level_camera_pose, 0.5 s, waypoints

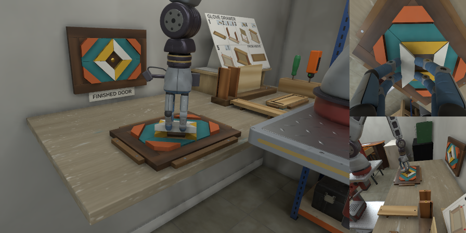R 13 229 576, 0 100 0, 7 0 100, 25, tips 18 -20 146, 18 21 146, -18 21 146, -18 -21 146. Camera 287, 1 34 94, 100 -4 0
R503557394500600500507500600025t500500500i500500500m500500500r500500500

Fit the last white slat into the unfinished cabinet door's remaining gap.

R503561394500600500507500600011t500511496i500484494m500485495r500515495
